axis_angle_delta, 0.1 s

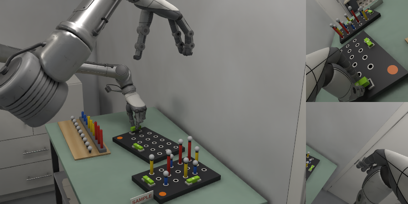R 538 -427 564, 0 0 -100, 100 0 0, 104, tips 9 -10 133, 25 112 135, 7 113 135, -11 113 131. L 728 256 54, 0 0 -100, -26 96 0, 3, tips 16 -37 134, 17 -63 136, 7 -49 67, -11 -46 61. Base. Camera 148 -1282 792, 37 86 -36, 92 -40 0

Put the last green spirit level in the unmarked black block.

right position: 0.0 0.0 0.0
left position: 0.0 0.0 -0.3; rotation: 0.60 -0.35 0.72 0.1; gripper: 0.0; thumb: 0.1 -1.4 -0.4; index: 0.2 1.3 -0.5; middle: 0.0 0.0 0.0; ring: 0.0 0.0 0.0
base: 0.0 0.0 0.0
